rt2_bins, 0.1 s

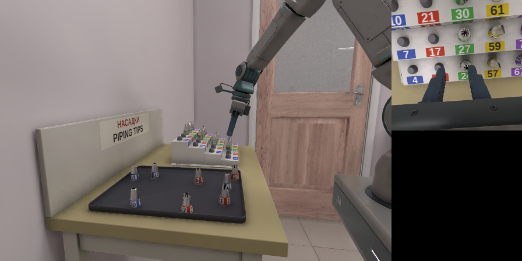R 469 -328 97, 26 4 -96, 14 -99 0, 33. Camera 336 484 233, 31 -94 -16, -95 -32 -1

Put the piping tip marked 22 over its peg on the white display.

0 124 145 131 128 128 128 178
